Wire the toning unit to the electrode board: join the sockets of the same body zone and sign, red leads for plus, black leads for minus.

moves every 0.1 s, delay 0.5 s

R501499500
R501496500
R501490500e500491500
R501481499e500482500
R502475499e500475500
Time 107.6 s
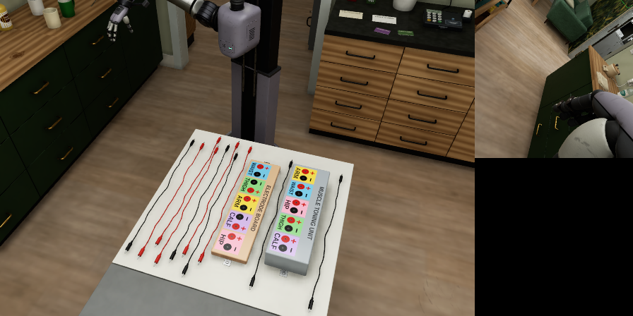C544 R376708655500600500437500422081t513490603i518589604m503590605r489590602e403690743

R502475499e500475501
R501482500e500481501
R501490500e500490501
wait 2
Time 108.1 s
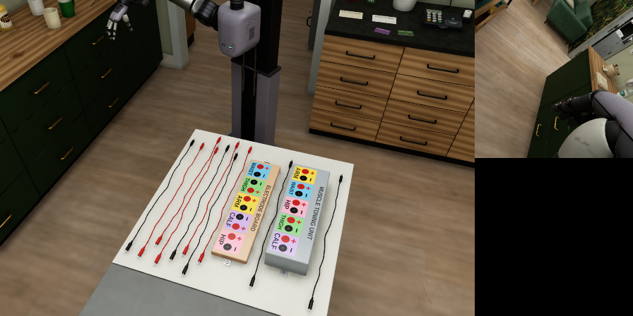C544 R376706655500600500437500422081t513490603i518589604m503590605r489590602e403688743

hold
B501500498
B503499493
B506497485
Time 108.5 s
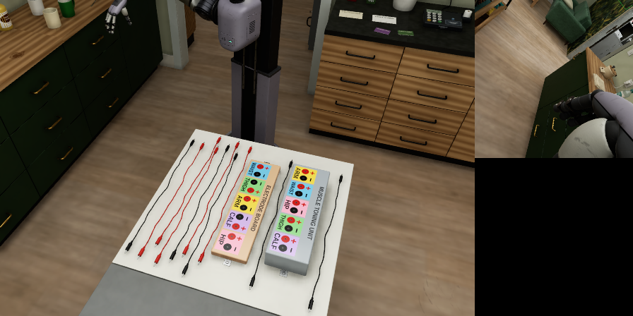C544 R376699655500600500437500422081t513490603i518589604m503590605r489590602e403681743

B509495477
B512494469
B515493462
B518492455
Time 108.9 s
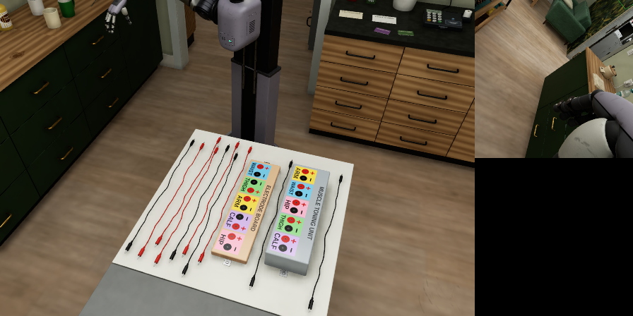C544 R376699655500600500437500422081t513490603i518589604m503590605r489590602e403681743

B521490449
B523489443
B525487437
B527486432
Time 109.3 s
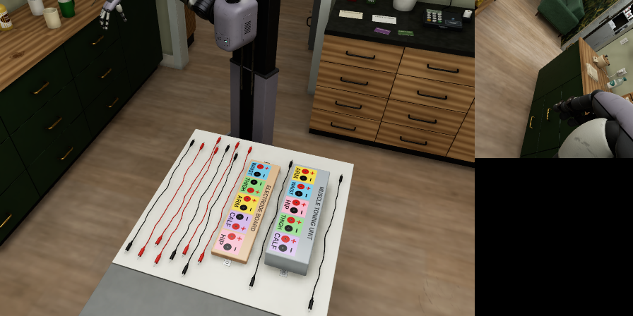C544 R368699664500600499431500427081t513490603i518589604m503590605r489590602e401681748

B529485427
B530485424
B530484421
B531483419
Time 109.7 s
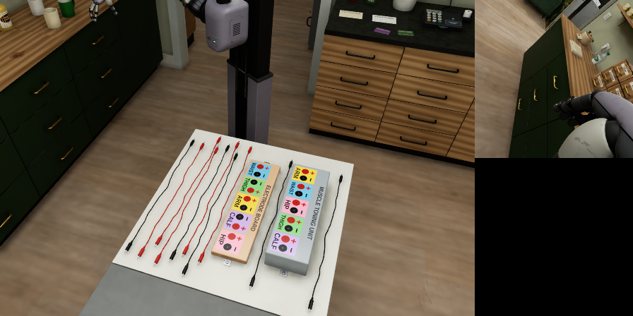C544 R352699682500600499420500439081t513490603i518589604m503590605r489590602e399681760

B532483418
B533483417
B533483417
B532483418
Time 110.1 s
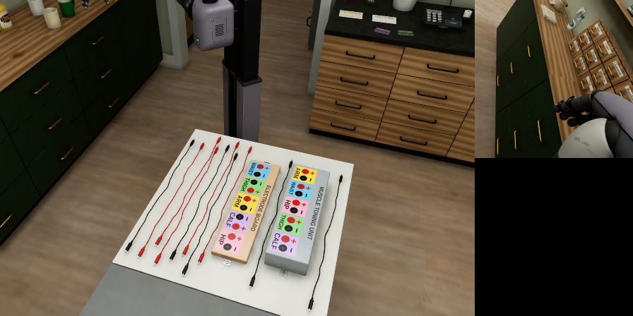C544 R337699712500600499409500459081t513490603i518589604m503590605r489590602e400681777

B531483419
B530484422
B530485425
B528486429
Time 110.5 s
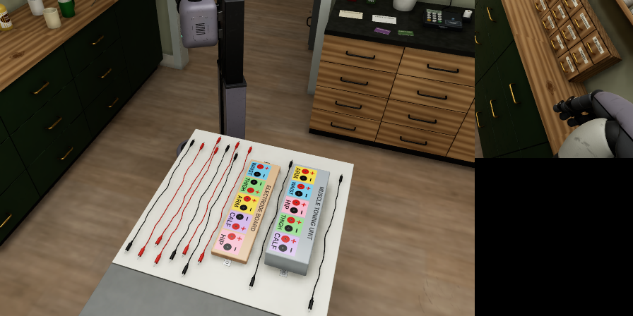C544 R327699749500600499402500483081t513490603i518589604m503590605r489590602e404681796

B526486433
B524487438
B522489444
B520491451
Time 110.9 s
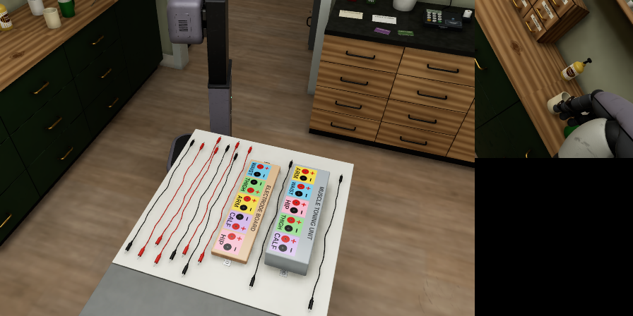C544 R327699785500600499400500507081t513490603i518589604m503590605r489590602e414681812

B517492457
B514493464
B511495472
B508496480
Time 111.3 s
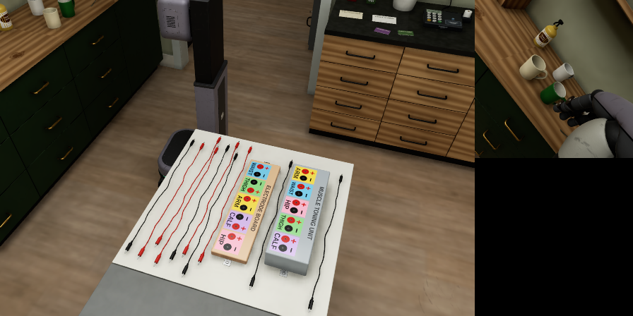C544 R334699815500600499404500526081t513490603i518589604m503590605r489590602e424681824

B505498487
B502499494
B500502495
B499506490
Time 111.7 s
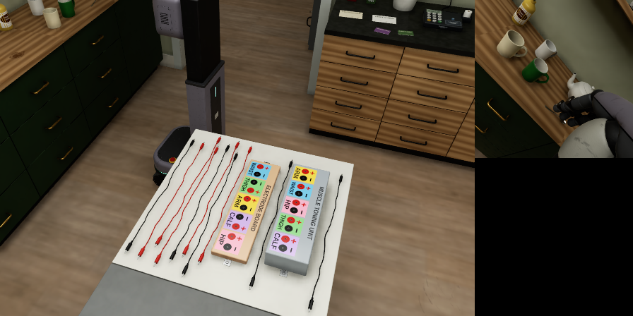C544 R341699832500600499407500538081t513490603i518589604m503590605r489590602e432681831

B499511482
B499515475
B498520467
B498524460
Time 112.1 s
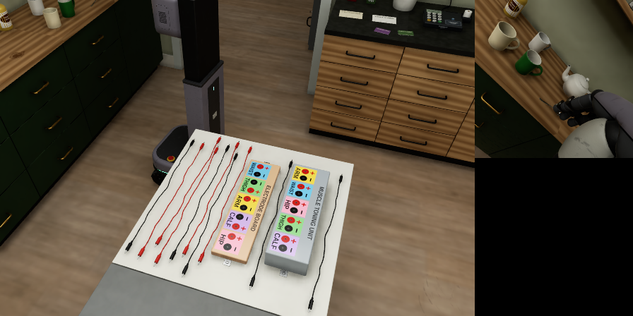C544 R343699836500600499409500541081t513490603i518589604m503590605r489590602e435681833

B498527453
B497530447
B497534442
B497538437
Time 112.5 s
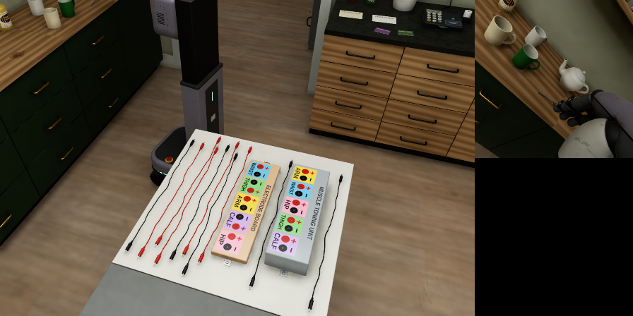C544 R348699836500600500411500547081t513490603i518589604m503590605r489590602e439680828

B497540432
B497542427
B498545424
B497547421
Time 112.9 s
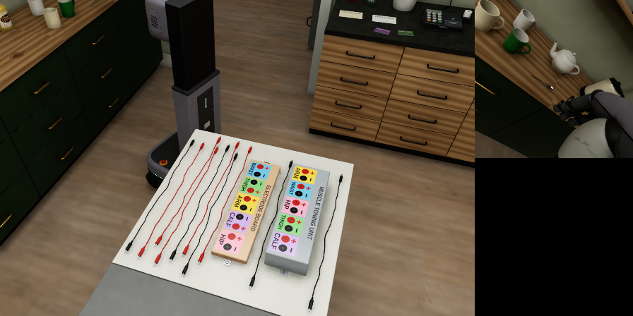C544 R362699836500600500419500559081t513490603i518589604m503590605r489590602e449681815

B497547419
B497548417
B498549416
B498549416
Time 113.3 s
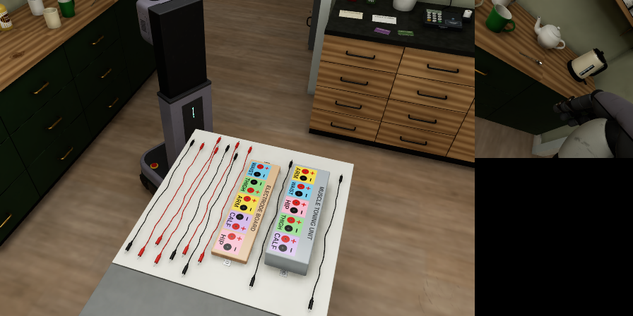C544 R380699831499600500434500575081t513490603i518589604m503590605r489590602e461681793

B497549417
B497548418
B497547420
B497545423
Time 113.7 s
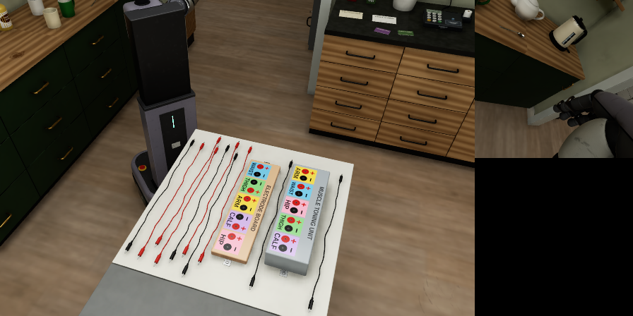C544 R399699821499600500454500589081t513490603i518589604m503590605r489590602e469681765

B497543426
B498541430
B498538434
B497535439
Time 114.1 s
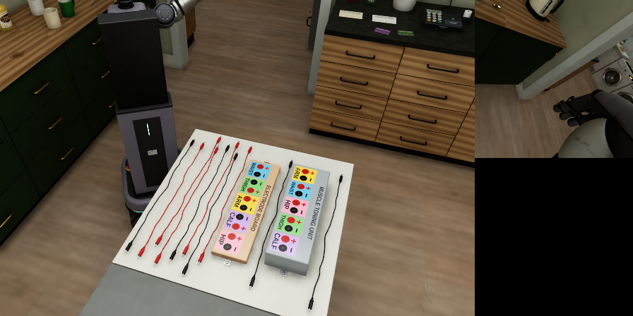C544 R415699806499600500478500597081t513490603i518589604m503590605r489590602e469681735

B497532445
B497529451
B498525458
B498521465
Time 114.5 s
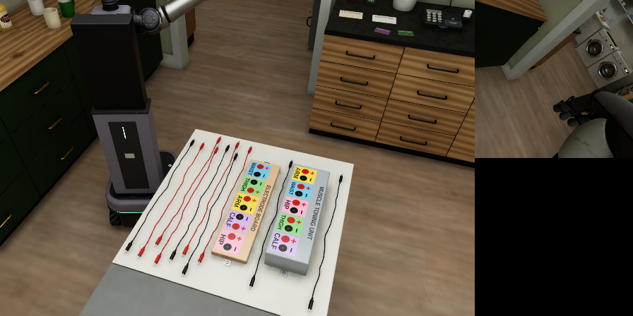C544 R426699790499600500499500600081t513490603i518589604m503590605r489590602e463681708

B498517471
B499512478
B499508486
hold
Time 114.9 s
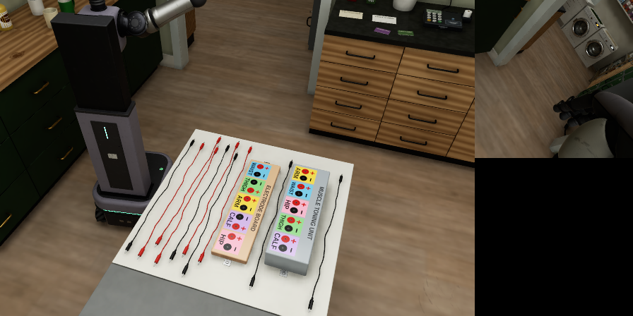C544 R432699777499600500516500599081t513490603i518589604m503590605r489590602e454681689

hold
hold
hold
hold
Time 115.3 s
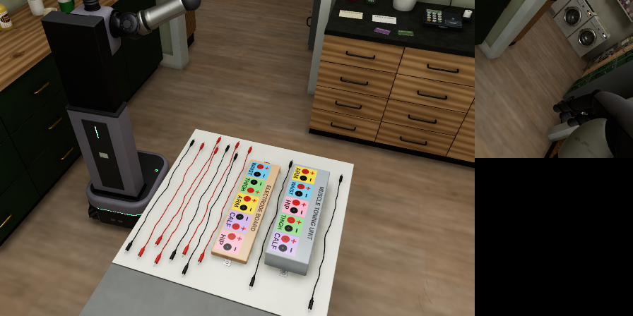C544 R434699771500600500524500597081t513490603i518589604m503590605r489590602e448681680

hold
B497499500
B491497499
B484494498
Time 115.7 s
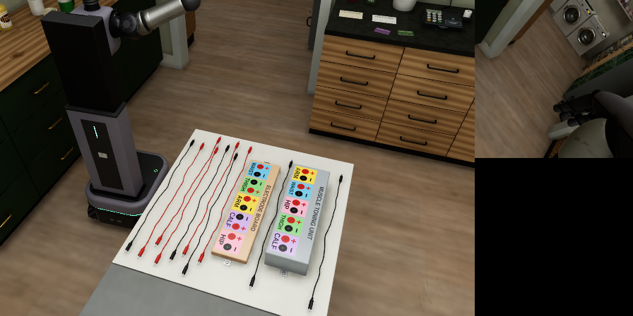C544 R434699770499600500524500597081t513490603i518589604m503590605r489590602e448681679

B476490497
B469487496
B462485495
B456483494
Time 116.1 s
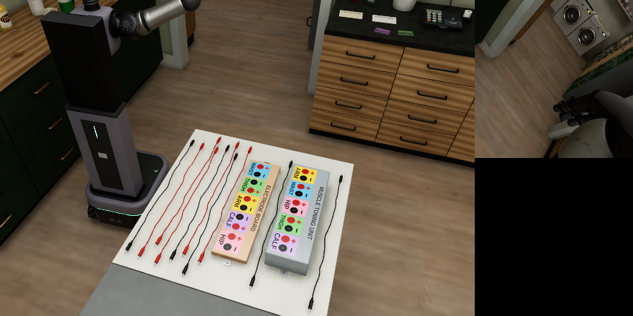C544 R434699770500600500524500597081t513490603i518589604m503590605r489590602e448681679

B451481493
B446480493
B442478493
B439476492
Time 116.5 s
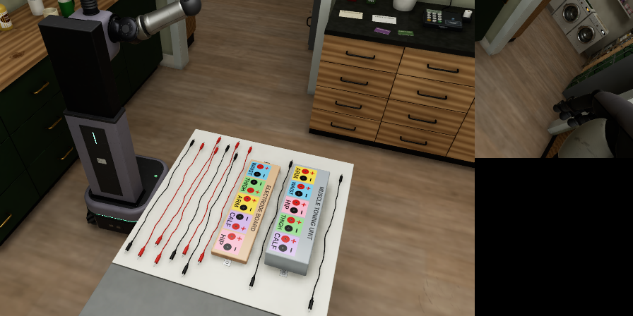C544 R437699757499600500525500597081t513490603i518589604m503590605r489590602e449681667

B437475492
B435475492
B433475491
B433475491
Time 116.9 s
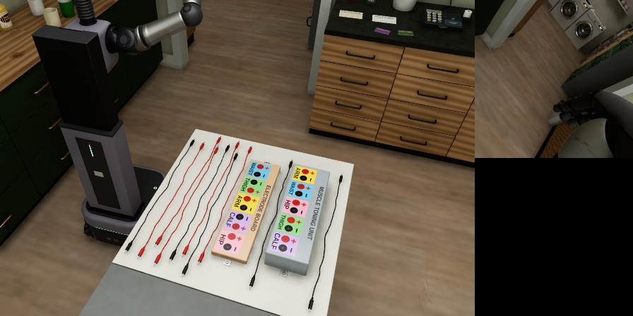C544 R442699731499600500527500596081t513490603i518589604m503590605r489590602e452681643

B435475492
B437475492
B439476492
B443478493
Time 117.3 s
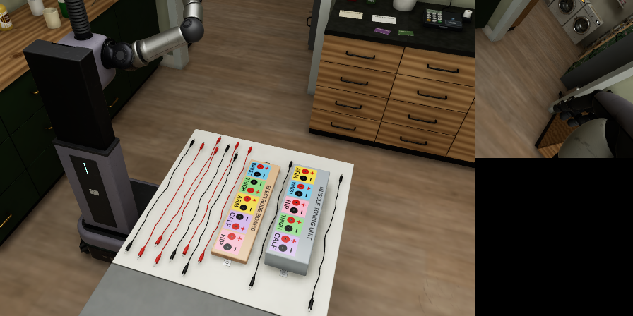C544 R447699699499600500529500596081t513490603i518589604m503590605r489590602e455681611

B447479493
B452481493
B457483494
B463486496
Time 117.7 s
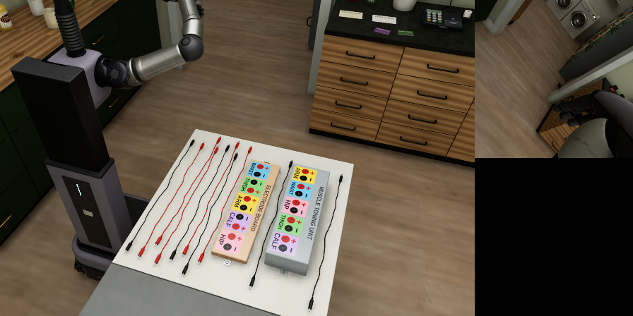C544 R451699666500600500532500595081t513490603i518589604m503590605r489590602e457681578

B470488497
B477491497
B484494498
B492497499
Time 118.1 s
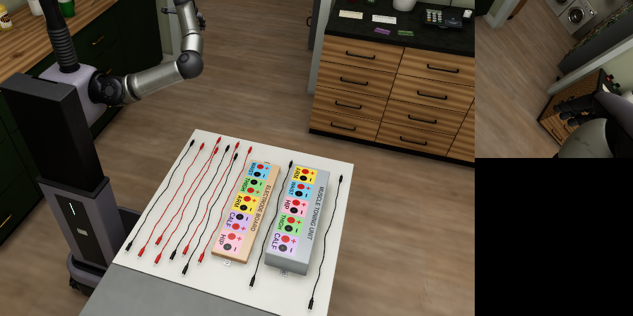C544 R454699639500600501534500594081t513490603i518589604m503590605r489590602e458681551

hold
hold
hold
Ri499500500m500494500r500499500
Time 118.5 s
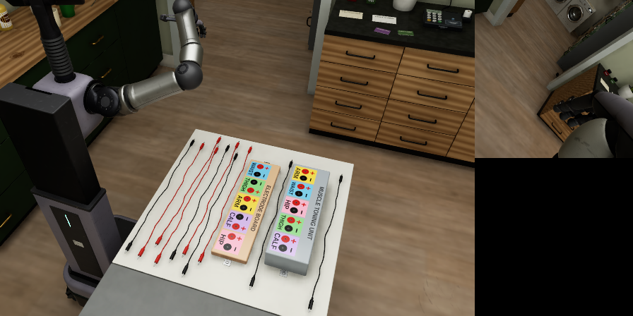C544 R455699625500600501535500594081t513490603i518589604m503590605r489590602e459681535

Ri497500500m500472495r500483501
Ri496500500m501453477r501456489
Ri496500500m502457464r502447464
Rm502477467r502465456
